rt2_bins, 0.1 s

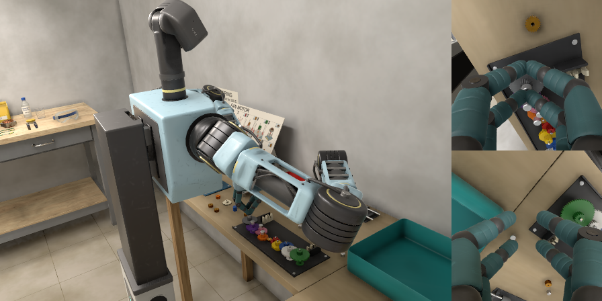R 354 -257 113, 0 0 -100, -71 70 0, 20, tips 19 -19 131, 19 18 131, -19 18 131, -19 -18 131. L 283 81 65, 1 -1 -100, 97 -25 1, 0, tips 19 5 130, 19 -6 130, -19 -5 130, -19 5 130. Base. Camera -250 -930 727, 39 85 -36, 89 -45 -8

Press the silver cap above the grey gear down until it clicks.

0 128 128 128 128 128 128 209 128 128 128 128 128 128 128 128 128 128 128 128 128 128 128 128 128 128 255 128 129 128 128 127 128 128 127 128 128 130 128 128 128 128
